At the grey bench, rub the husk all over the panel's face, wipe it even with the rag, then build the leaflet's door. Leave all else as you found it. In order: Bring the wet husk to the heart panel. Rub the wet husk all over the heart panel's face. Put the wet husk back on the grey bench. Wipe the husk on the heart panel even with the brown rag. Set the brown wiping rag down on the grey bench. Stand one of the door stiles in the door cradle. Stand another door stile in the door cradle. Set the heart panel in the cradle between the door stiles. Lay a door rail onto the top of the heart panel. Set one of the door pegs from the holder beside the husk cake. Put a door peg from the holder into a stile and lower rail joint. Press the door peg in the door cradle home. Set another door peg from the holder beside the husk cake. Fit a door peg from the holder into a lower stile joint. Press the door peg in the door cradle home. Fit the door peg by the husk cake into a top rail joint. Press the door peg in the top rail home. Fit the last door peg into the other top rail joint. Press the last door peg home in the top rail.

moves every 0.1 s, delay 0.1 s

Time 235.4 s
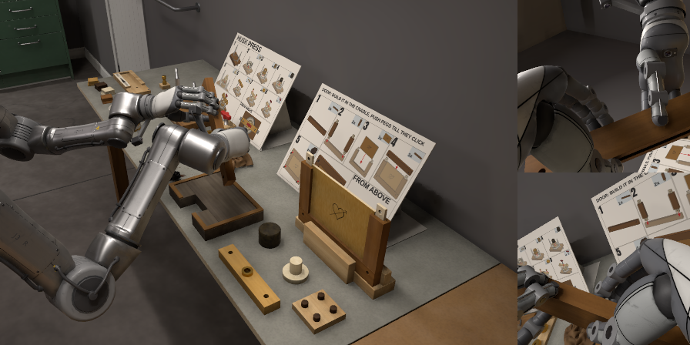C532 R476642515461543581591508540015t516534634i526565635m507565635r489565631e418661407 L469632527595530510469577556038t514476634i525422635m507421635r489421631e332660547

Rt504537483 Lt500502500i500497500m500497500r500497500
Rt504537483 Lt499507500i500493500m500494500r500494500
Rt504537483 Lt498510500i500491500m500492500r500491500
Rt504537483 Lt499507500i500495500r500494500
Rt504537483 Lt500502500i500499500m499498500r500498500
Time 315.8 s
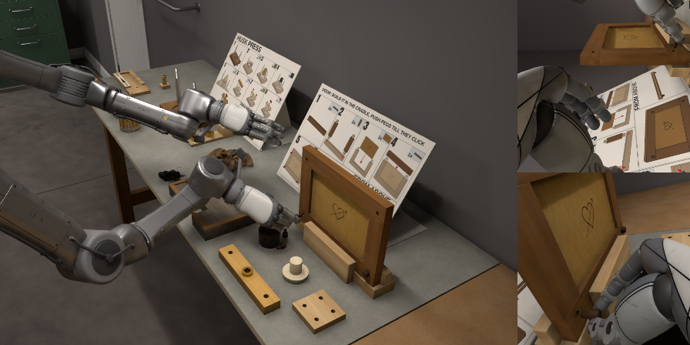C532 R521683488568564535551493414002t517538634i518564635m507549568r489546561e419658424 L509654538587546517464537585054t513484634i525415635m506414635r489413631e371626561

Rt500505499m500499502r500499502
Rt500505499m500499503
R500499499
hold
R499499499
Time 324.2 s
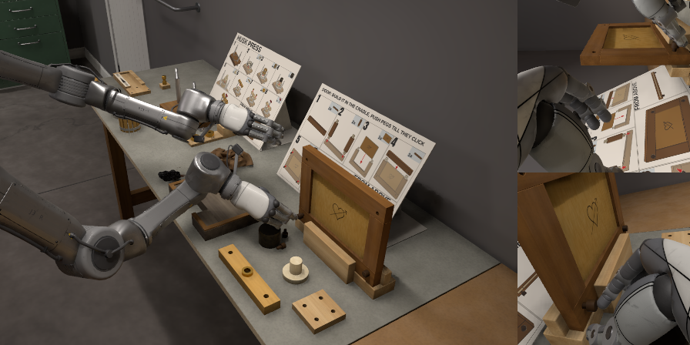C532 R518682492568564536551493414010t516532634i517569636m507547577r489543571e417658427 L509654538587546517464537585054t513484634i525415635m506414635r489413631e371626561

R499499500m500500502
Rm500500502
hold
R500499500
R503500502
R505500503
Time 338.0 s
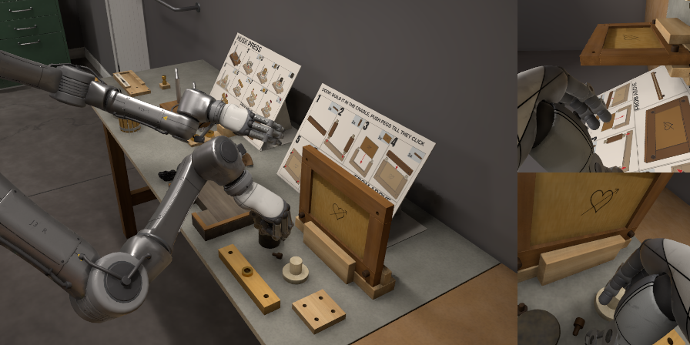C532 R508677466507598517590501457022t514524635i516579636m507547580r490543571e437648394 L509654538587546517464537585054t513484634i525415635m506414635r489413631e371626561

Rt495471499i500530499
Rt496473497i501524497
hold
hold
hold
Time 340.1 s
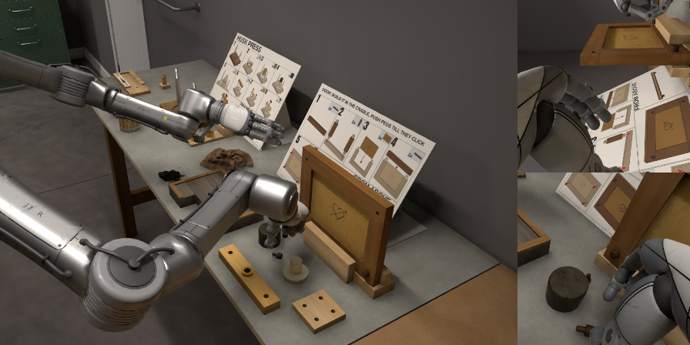C532 R512682467481598511551500586018t516526622i517574624m507547580r490543571e454620373 L509654538587546517463537585054t513484634i525415635m506414635r489413631e371626561

R499497501t500501499i501494498m500500498r500500498
R498498500500499500500t500503500i500499500m500500501r499500500
Rt500503500i500499500m500500501
R499500500t500504500i500498500m500500498r500501498
R499509500t500501500i500501500m500500501r501500501
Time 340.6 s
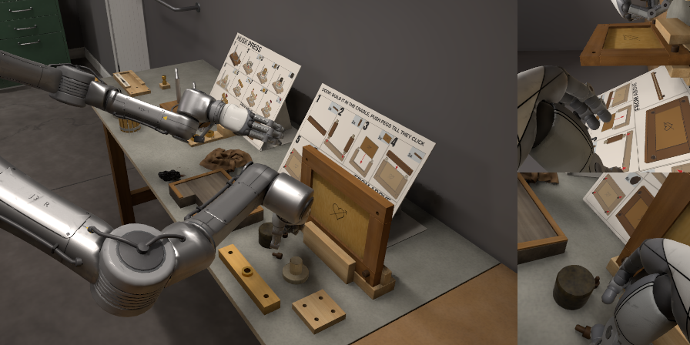C532 R513681467480598509541500591014t516528622i518570623m507547580r489543571e455620375 L509654538587546517464537585054t513484634i525415635m506414635r489413631e371626561

R499519501m500500501
R498523501
R498521500
R498513500
hold
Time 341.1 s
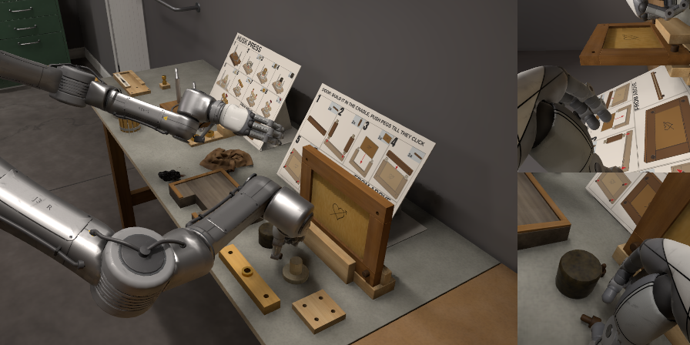C532 R513692467479597509541500591013t516530622i518571623m507547580r490543572e453624378 L509654538587546517464537585054t513484634i525415635m506414635r489413631e371626561

hold
R499499499500500500500
hold
hold
R498501501
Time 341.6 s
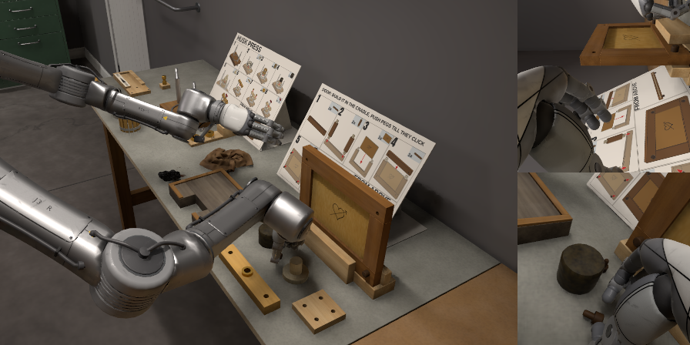C532 R513692467479597509541500591013t516530622i518571623m507547580r490543572e453624378 L509654538587546517464537585054t513484634i525415635m506414635r489413631e371626561

R498505501
R498507501
R498506501
R498504501
R498503500
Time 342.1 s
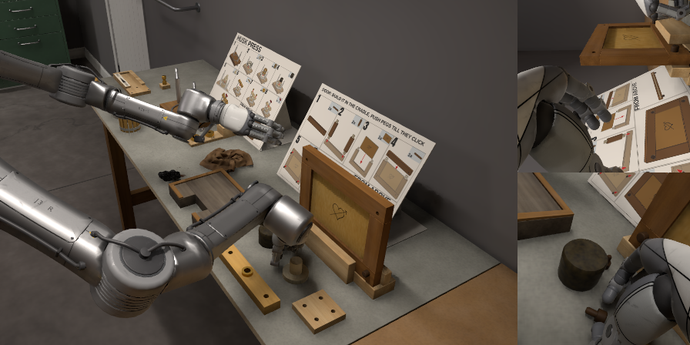C532 R513696467479597509541500591013t516530622i518571623m507547580r490543572e453626379 L509654538587546517464537585054t513484634i525415635m506414635r489413631e371626561

R498502500
R498502500
hold
hold
R500499500i500501501
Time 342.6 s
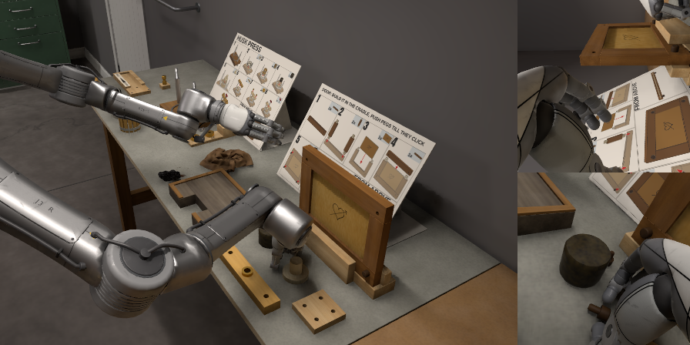C532 R513697467479597509541500591013t516530622i518571623m507547580r490543572e452626380 L509654538587546517464537585054t513484634i525415635m506414635r489413631e371626561

R500500499
R500500499i499501501
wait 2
R499500500500500500500t500501501i500499501
Rt501504500i501496500
Ri501495500
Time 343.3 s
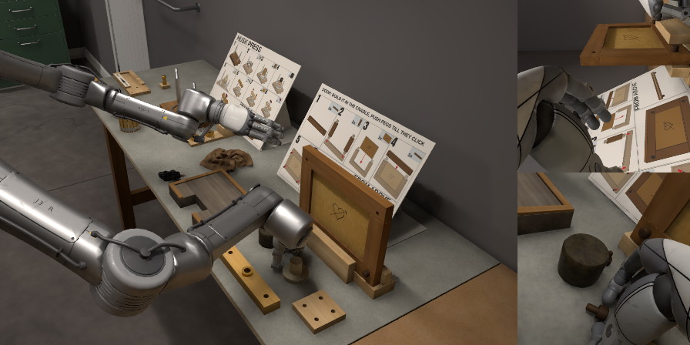C532 R513697467480597510541500591011t516531622i518570624m507547580r490543572e453626380 L509654538587546517464537585054t513484634i525415635m506414635r489413631e371626561

Rt501505500
Rt501504500i500496500
Rt501504501i500496501
Rt501504500i500496500
Rt500501500i500499500
Rt500503498i500497498m500500498r500500498
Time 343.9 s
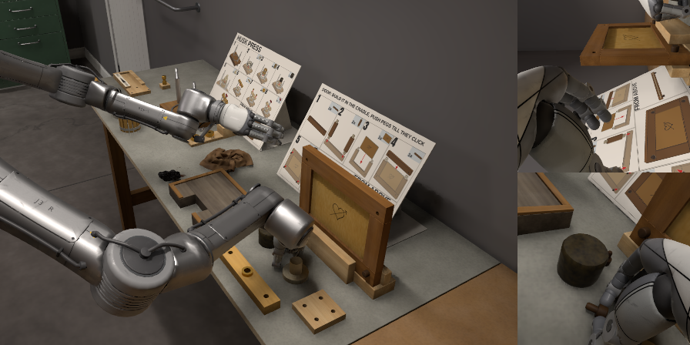C532 R513697467480597510541500591003t517537623i519565624m507547580r490543572e453626380 L509654538587546517464537585054t513484634i525415635m506414635r489413631e371626561

Rt500506498i501494497m500500496r500500497
Rt500506498r500500497
Rt500506498m500500497r500500497
R498499500t500506498m500500497r500500497
Rt500504499i501496499m500500497r500500497
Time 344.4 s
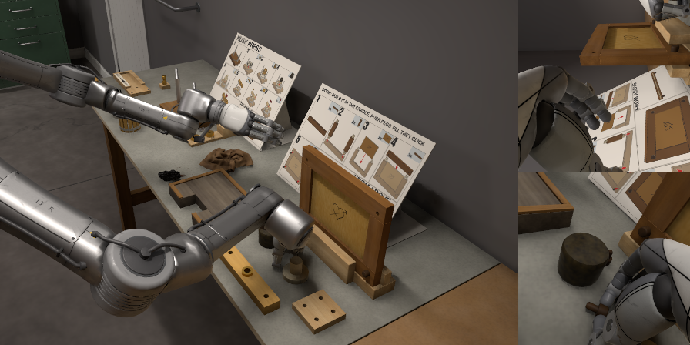C532 R513697467479597509541500591002t518537622i519564623m507547575r490543568e453626380 L509654538587546517464537585054t513484634i525415635m506414635r489413631e371626561

Rt500502500i500498500m500500497r500500497
Rt500502500r499501498
Rt500503499i500497499
Rt500504499m500501499r500502499
R499496500t500505498i501495498m500501498r500501498
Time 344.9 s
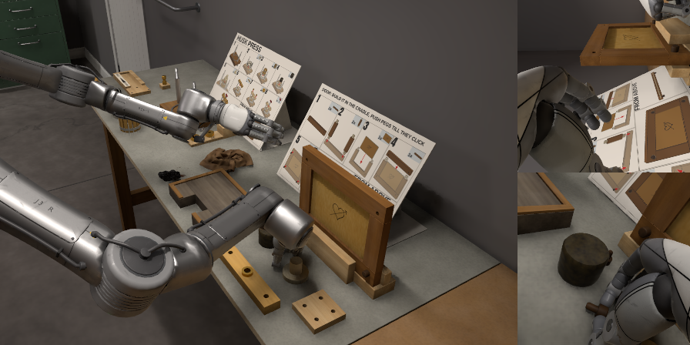C532 R513697467479597509541500591002t517537622i519564623m507547572r489544564e453626380 L509654538587546517464537585054t513484634i525415635m506414635r489413631e371626561

R498492500t500506498m500501498r500501498
R498489500t500505498m500500498r500501498
R498489500t500502499i500498499m500500499
R499492501m500500501r500500501
Rt500502500m500500502r500499502
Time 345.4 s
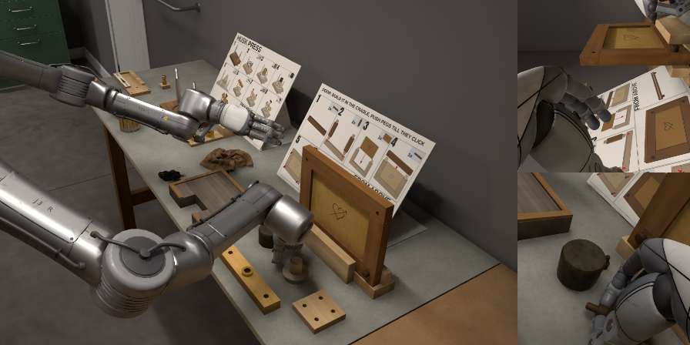C532 R513693467479597509541500591003t517537622i519564623m507548569r489546561e453625379 L509654538587546517464537585054t513484634i525415635m506414635r489413631e371626561

Rm500499503r500499503
hold
R498497500
R496488499e504493498
R496479498
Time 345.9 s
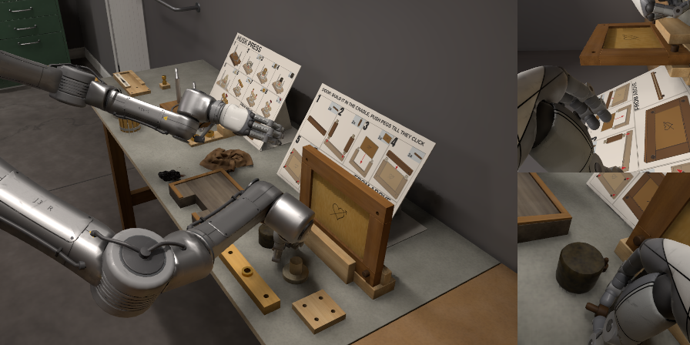C532 R513693467479597509541500591003t517536622i519564623m507547572r489545564e453624377 L509654538587546517464537585054t513484634i525415635m506414635r489413631e371626561

R498475496500504500500t500503499
R501476493501510500500t500503499
R507478489501518500500t500503499
R512480485501526500500t500504499i501496499
R514480484501529500500t500505499m500501499r500500499
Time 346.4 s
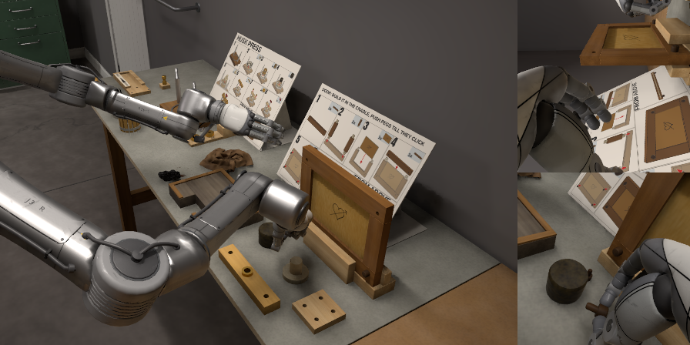C532 R515681463482597514559499581003t517537622i519564623m507547572r489545565e452620368 L509654538587546517464537585054t513484634i525415635m506414635r489413631e371626561

R514481483501530500500t500505498i501495498m500501498r500500498
R514481484501530500500t500506498i501494497m500501497r500501497
R514481484501530500500t500506498
R514481484500530500500t500506498m500500498r500501498
R514482484500530500500t500506498
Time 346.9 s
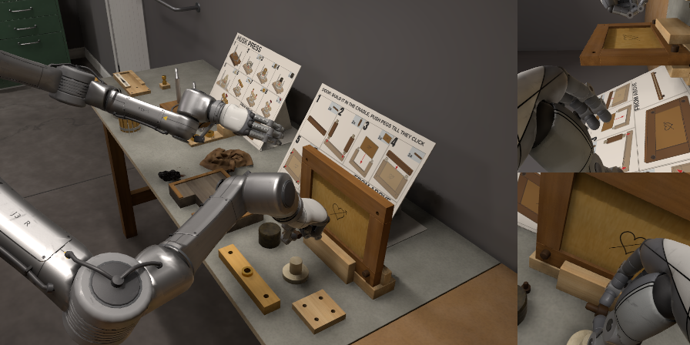C532 R524670454492597524593499537002t518537622i519564623m507548569r489546561e447625364 L509654538587546517464537585054t513484634i525415635m506414635r489413631e371626561

R514481485500530499500t500506498
R514481485500530500500
R514481485500530500500
R514480485500530500500
R514480485499530500500
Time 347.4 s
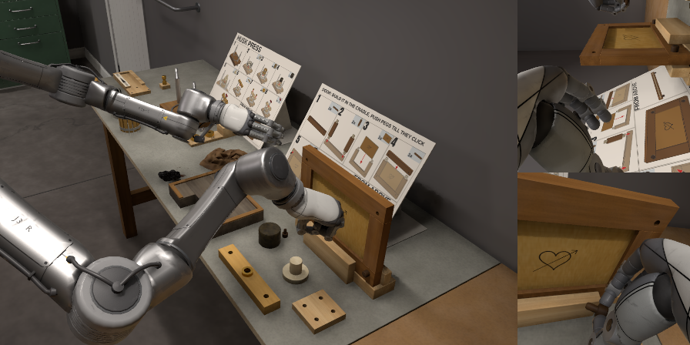C532 R533660446506596526598499482002t518537622i519564623m507548568r489546561e448628370 L509654538587546517464537585054t513484634i525415635m506414635r489413631e371626561

R514481486499530500500
R514481486500531500500e514494530
R514481486500531500500e515490531
R514480485499530501500
R514481487499528501500
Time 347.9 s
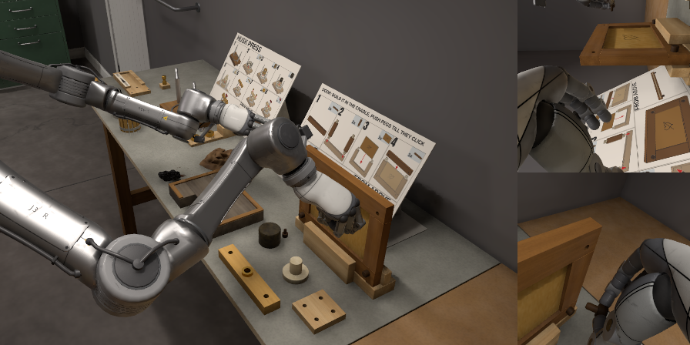C532 R542650437519596520573500432002t518537622i519564623m507548568r489546561e454625384 L509654538587546517464537585054t513484634i525415635m506414635r489413631e371626561

R516486495499521500500
R517492503499513500500
R515496507
R512497508
R506498505500500500500
